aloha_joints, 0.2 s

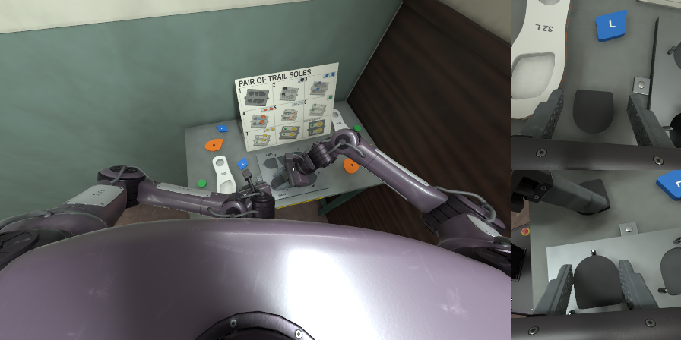R joints 32 45 -52 101 -70 -6 -157, 385 -77 912, -11 58 -81, 98 19 1, 48. L joints 43 26 -103 114 15 -102 -75, 358 37 912, 58 24 -78, 39 -92 0, 66. Torso joints 843. Base. Camera 118 1 1533, 45 2 -89, 4 -100 0
[0.751, 0.457, -1.804, 1.993, 0.254, -1.772, -1.303, 0.60, 0.558, 0.793, -0.913, 1.764, -1.214, -0.099, -2.737, 0.43, 0.843, 0.000, 0.000, 0.000]

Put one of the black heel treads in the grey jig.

[0.742, 0.450, -1.815, 1.958, 0.255, -1.749, -1.287, 0.60, 0.551, 0.785, -0.923, 1.743, -1.200, -0.102, -2.757, 0.40, 0.843, 0.000, 0.000, 0.000]
